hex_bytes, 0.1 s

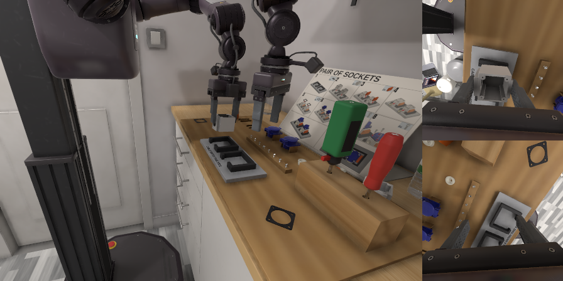R 148 167 505, 0 100 0, -65 0 -76, 86. L 51 210 643, -4 100 -8, 93 7 37, 62. Base. Camera 317, 2 41 91, 100 -5 0

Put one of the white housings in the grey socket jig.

80080080080080080037D7CA7D581680580084E86C800800800
